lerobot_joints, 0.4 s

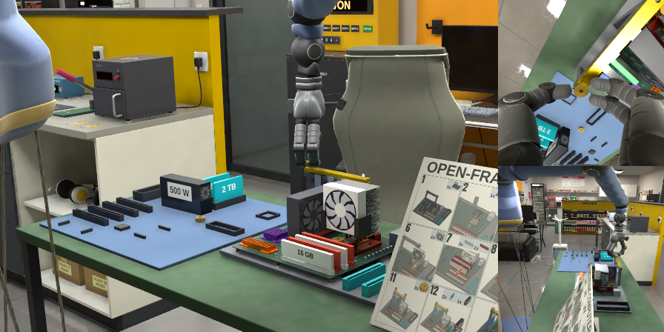R joints 94 57 -117 97 -67 -1 -58, 728 -473 151, -1 0 -100, -99 -13 1, 28, tips 0 -26 158, 15 24 160, -15 24 160. Torso joints 924. Base. Camera -961 -948 577, 91 34 -24, 34 -94 -4
{"j1.pos": 94.1, "j2.pos": 57.1, "j3.pos": -117.0, "j4.pos": 97.4, "j5.pos": -66.7, "j6.pos": -1.0, "j7.pos": -57.9, "grip.pos": 18, "thumb_x.pos": 0.0, "thumb_y.pos": -26.1, "thumb_z.pos": 158.1, "index_x.pos": 15.2, "index_y.pos": 24.0, "index_z.pos": 159.6, "middle_x.pos": -15.2, "middle_y.pos": 24.3, "middle_z.pos": 160.0, "t1.pos": 923.7, "forward.pos": 0.0, "left.pos": 0.0, "turn_left.pos": 0.0}

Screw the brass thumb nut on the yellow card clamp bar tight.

{"j1.pos": 98.0, "j2.pos": 56.1, "j3.pos": -122.2, "j4.pos": 98.0, "j5.pos": -64.5, "j6.pos": 0.6, "j7.pos": -102.5, "grip.pos": 18, "thumb_x.pos": 0.0, "thumb_y.pos": -26.0, "thumb_z.pos": 158.1, "index_x.pos": 15.2, "index_y.pos": 23.7, "index_z.pos": 159.7, "middle_x.pos": -15.2, "middle_y.pos": 24.4, "middle_z.pos": 159.9, "t1.pos": 917.9, "forward.pos": 0.0, "left.pos": 0.0, "turn_left.pos": 0.0}
